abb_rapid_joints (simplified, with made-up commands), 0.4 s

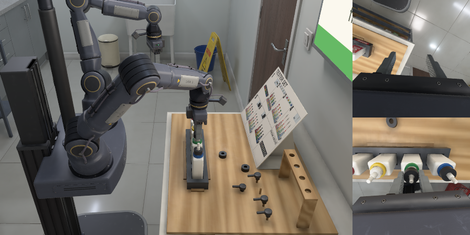R joints -1 37 28 95 -38 66 -135, 464 -87 176, 0 0 -100, 0 -100 0, 31. L joints -9 -8 -15 108 -22 78 12, 320 329 295, 0 0 -100, -23 97 0, 67. Torso joints 538. Base. Camera 292 -1119 907, 7 84 -53, 100 -9 0
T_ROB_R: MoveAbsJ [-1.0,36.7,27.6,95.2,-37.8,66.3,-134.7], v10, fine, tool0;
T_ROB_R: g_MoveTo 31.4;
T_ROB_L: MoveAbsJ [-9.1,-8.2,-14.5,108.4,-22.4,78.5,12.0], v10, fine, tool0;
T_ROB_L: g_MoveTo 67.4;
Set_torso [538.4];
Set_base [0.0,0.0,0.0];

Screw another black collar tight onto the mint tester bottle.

T_ROB_R: MoveAbsJ [-1.0,37.1,27.5,95.0,-37.9,66.2,-134.7], v10, fine, tool0;
T_ROB_R: g_MoveTo 19.5;
T_ROB_L: MoveAbsJ [-9.1,-8.0,-14.5,108.4,-22.3,78.5,12.0], v10, fine, tool0;
